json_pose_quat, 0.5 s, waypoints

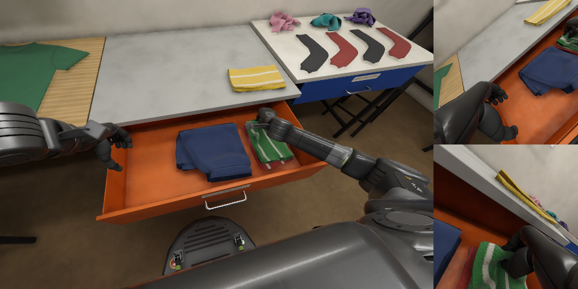R 546 -351 60, 29 -6 -96, 92 -27 29, 3, tips 8 33 123, 22 50 126, 2 52 128, -12 50 122, -28 49 109. L 377 167 264, -17 -9 -98, -97 19 15, 61, tips 15 -9 124, 21 -85 125, 4 -85 125, -12 -85 121, -28 -87 109. Base. Head -14 52. Camera 125 -19 650, 50 -15 -85, -24 -97 3
{"right": {"position": [0.546, -0.351, 0.060], "rotation": [0.113, 0.790, 0.595, 0.096], "gripper": 0.003, "thumb": [0.008, 0.033, 0.123], "index": [0.022, 0.050, 0.126], "middle": [0.002, 0.052, 0.128], "ring": [-0.012, 0.050, 0.122], "little": [-0.028, 0.049, 0.109]}, "left": {"position": [0.377, 0.167, 0.264], "rotation": [0.094, 0.635, -0.767, -0.018], "gripper": 0.061, "thumb": [0.015, -0.009, 0.124], "index": [0.021, -0.085, 0.125], "middle": [0.004, -0.085, 0.125], "ring": [-0.012, -0.085, 0.121], "little": [-0.028, -0.087, 0.109]}, "base": [0.000, 0.000, 0.000], "head": [-0.248, 0.899]}

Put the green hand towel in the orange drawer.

{"right": {"rotation": [0.113, 0.791, 0.594, 0.096], "gripper": 0.065, "thumb": [0.016, 0.004, 0.124], "index": [0.020, 0.085, 0.125], "middle": [0.005, 0.087, 0.125], "ring": [-0.012, 0.084, 0.122], "little": [-0.028, 0.087, 0.109]}, "left": {"gripper": 0.060, "little": [-0.027, -0.087, 0.109]}}
